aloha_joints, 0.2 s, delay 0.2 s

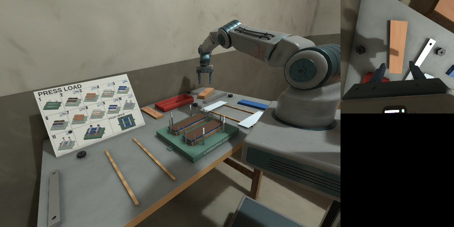R joints 26 68 -24 43 23 73 30, 643 -395 106, -1 1 -100, -96 -29 1, 66. Torso joints 586. Base. Camera 61 612 404, 63 -65 -42, -75 -66 -10
[0.454, 1.191, -0.410, 0.749, 0.398, 1.269, 0.530, 0.60, 0.586, 0.000, 0.000, 0.000]

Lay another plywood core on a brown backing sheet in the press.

[0.457, 1.248, -0.421, 0.734, 0.430, 1.226, 0.676, 0.60, 0.586, 0.000, 0.000, 0.000]
